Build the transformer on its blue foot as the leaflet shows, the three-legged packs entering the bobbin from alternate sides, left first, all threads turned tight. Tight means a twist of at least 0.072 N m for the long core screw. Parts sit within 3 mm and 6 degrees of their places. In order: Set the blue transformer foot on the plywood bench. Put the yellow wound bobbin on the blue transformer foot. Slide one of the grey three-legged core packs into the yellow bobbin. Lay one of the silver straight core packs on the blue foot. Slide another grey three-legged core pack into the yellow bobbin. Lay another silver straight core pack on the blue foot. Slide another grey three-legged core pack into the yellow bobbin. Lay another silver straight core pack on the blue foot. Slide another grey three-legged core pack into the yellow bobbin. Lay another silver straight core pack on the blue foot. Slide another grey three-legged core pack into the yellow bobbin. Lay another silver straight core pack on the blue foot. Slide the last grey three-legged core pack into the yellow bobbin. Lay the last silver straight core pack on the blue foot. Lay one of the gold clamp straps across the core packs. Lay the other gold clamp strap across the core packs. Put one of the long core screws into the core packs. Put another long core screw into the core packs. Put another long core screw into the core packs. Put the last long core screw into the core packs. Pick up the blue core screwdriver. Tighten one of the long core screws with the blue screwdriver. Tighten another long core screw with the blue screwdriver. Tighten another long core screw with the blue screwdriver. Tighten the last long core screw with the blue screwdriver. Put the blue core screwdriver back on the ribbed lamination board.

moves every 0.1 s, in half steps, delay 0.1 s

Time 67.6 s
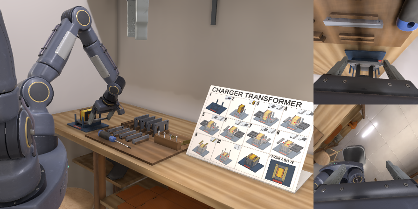C514 R490510404500600500521500402110e417479399 L434616600459582540430499429096e422501557

L495508504
L499514502
L501514498
L501514498
L499512497498500499500
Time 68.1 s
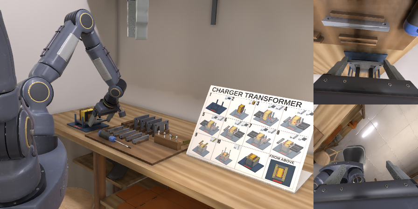C514 R490510404500600500521500402110e417479399 L434619601457581539433500426096e425504558

L498508499
L494504503
L488502510
L481500515
L474500520
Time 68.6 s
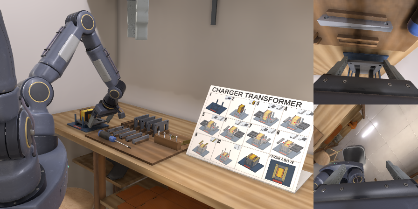C514 R490510403500600500521500402110e417479399 L432620603457582539433500426096e425504559

L470498522
L470498522
L476500519
L484500512
hold
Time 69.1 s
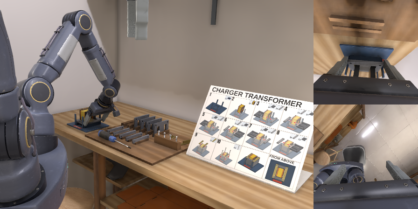C514 R490510404500600500521500402110e417479399 L426620608457582539433500426096e422504561

L496498500
hold
hold
L498500499500500500510
hold
hold
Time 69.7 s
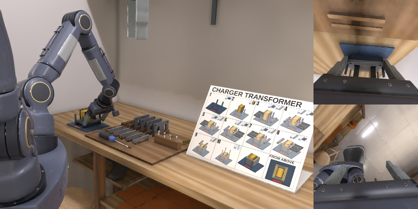C514 R490510404500600500521500402110e417479399 L426620609457582539433500426103e422504561

hold
L500498496
L512498486
L524498476
L519498481
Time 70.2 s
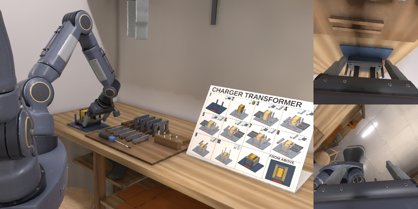C514 R490510404500600500521500402110e417479399 L429620606457582538433500426106e423504560

hold
hold
L498498499
L498498499500500500460
L498498499500500500460
L498498499500500500460
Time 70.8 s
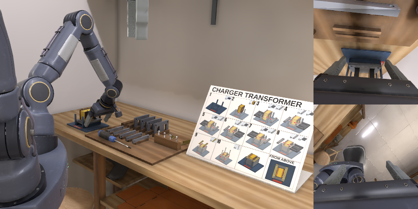C514 R490510404500600500521500402110e417479399 L430620605457582538433499426106e423504560

hold
L499498497501500498464
hold
L498498499500500500500
hold
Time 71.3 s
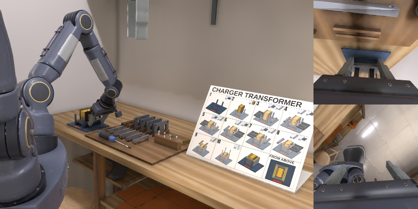C514 R490510404500600500521500402110e417479399 L430620605457582539433500426060e423504560

hold
L493500505
L485500510
L483498511
L485498510
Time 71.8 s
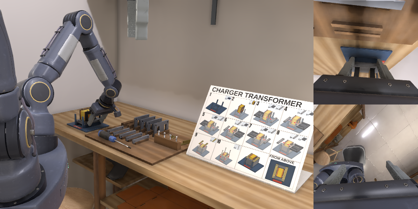C514 R490510404500600500521500402110e417479399 L428620607457582538433500426060e422504560

L490498506
hold
L498498499
hold
L502496496501498498540
L517482482501494498540
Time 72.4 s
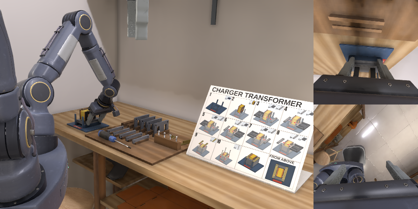C514 R490510404500600500521500402110e417479399 L427620608457582538433500426060e422504560

L534468466499488497540
L543466457498468490540
L543474457499448486532
L541480461500438482500
L537484465502438479500
